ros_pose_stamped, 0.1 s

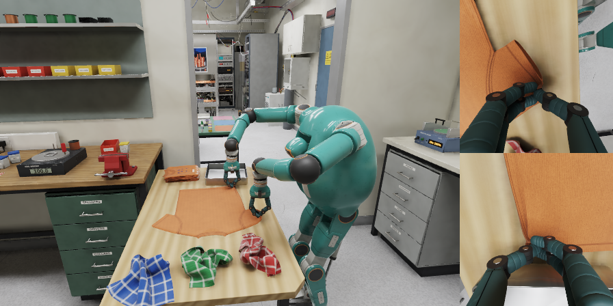R 453 -146 28, 0 0 -100, 100 -1 0, 0, tips 0 0 140, 12 -1 142, -12 4 144. L 361 163 27, 0 -1 -100, -97 24 0, 0, tips 0 4 141, 12 -6 144, -12 -5 144. Base. Camera 586 1178 668, -9 -94 -32, -99 10 -2
right_pose: {position: {x: 0.4535, y: -0.1464, z: 0.0284}, orientation: {x: 0.709, y: 0.705, z: 0.002, w: 0.000}}
right_gripper: {position: 0.0000}
right_thumb: {thumb_x: 0.0000, thumb_y: -0.0003, thumb_z: 0.1402}
right_index: {index_x: 0.0115, index_y: -0.0006, index_z: 0.1420}
right_middle: {middle_x: -0.0115, middle_y: 0.0039, middle_z: 0.1444}
left_pose: {position: {x: 0.3613, y: 0.1627, z: 0.0269}, orientation: {x: 0.616, y: -0.788, z: 0.004, w: 0.003}}
left_gripper: {position: 0.0000}
left_thumb: {thumb_x: 0.0000, thumb_y: 0.0044, thumb_z: 0.1414}
left_index: {index_x: 0.0115, index_y: -0.0065, index_z: 0.1443}
left_middle: {middle_x: -0.0115, middle_y: -0.0051, middle_z: 0.1439}
base: {forward: 0.0000, left: 0.0000, turn_left: 0.000}

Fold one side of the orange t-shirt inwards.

right_pose: {position: {x: 0.4388, y: -0.1463, z: 0.0280}, orientation: {x: 0.709, y: 0.705, z: 0.001, w: -0.001}}
right_thumb: {thumb_x: 0.0000, thumb_y: 0.0183, thumb_z: 0.1280}
right_index: {index_x: 0.0115, index_y: -0.0146, index_z: 0.1349}
right_middle: {middle_x: -0.0115, middle_y: -0.0143, middle_z: 0.1337}
left_pose: {position: {x: 0.3474, y: 0.1627, z: 0.0272}, orientation: {x: 0.617, y: -0.787, z: 0.004, w: 0.003}}
left_thumb: {thumb_x: 0.0000, thumb_y: -0.0162, thumb_z: 0.1283}
left_index: {index_x: 0.0115, index_y: 0.0119, index_z: 0.1351}
left_middle: {middle_x: -0.0115, middle_y: 0.0120, middle_z: 0.1348}
base: {forward: 0.0001, left: 0.0000, turn_left: 0.000}
